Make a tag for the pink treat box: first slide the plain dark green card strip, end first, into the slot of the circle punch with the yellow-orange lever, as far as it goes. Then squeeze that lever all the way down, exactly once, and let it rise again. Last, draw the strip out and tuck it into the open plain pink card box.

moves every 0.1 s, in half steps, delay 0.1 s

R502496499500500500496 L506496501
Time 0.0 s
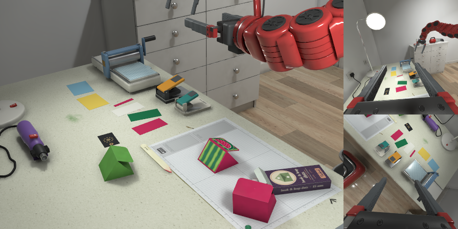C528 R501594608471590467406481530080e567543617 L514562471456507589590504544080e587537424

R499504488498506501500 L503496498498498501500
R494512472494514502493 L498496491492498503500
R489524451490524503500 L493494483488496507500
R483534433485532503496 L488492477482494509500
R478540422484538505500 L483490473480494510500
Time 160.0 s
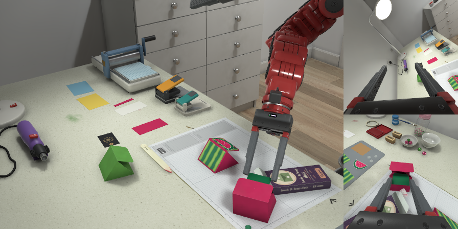C528 R540642435469571437410500544050e572599527 L498543444432536564571554545080e590530417

R501498502500500500512
hold
hold
hold
R504490509500500500506
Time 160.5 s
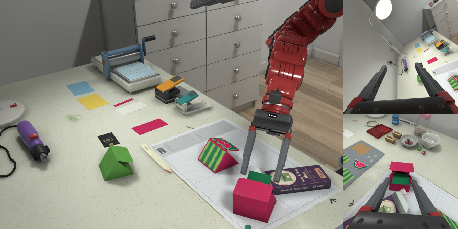C528 R540642435469571437410500544062e572599527 L498543444432536564571554545080e590530417

R512478523
R520460540500500500505
R529444556e497486550
R534430564498500501505
R537426567
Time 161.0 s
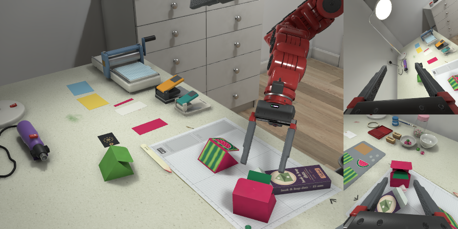C528 R542637440469571437410500544073e572597532 L497543444432536564571554545080e590529417

R532430561
R525442551
R518460534
R511476519
hold
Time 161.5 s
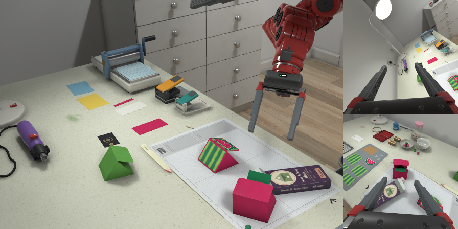C528 R548624452468570436410499544078e572593542 L498543444432536564571554545080e590529417

hold
R501496502
hold
hold
hold
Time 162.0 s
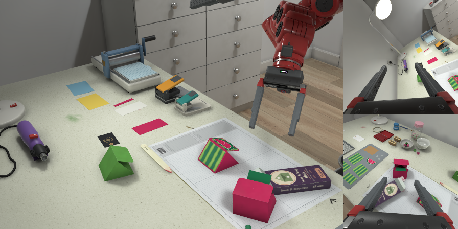C528 R548623453468570436410500544078e572593542 L497543444432536564571554545080e590529417

hold
hold
hold
hold
hold
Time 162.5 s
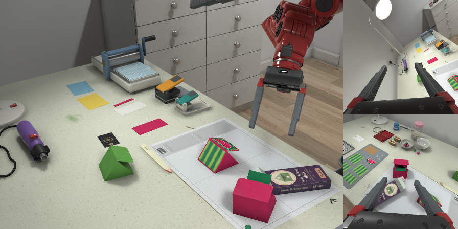C528 R548623453468570436410500544078e572593542 L497543444432536564571554545080e590529417

done
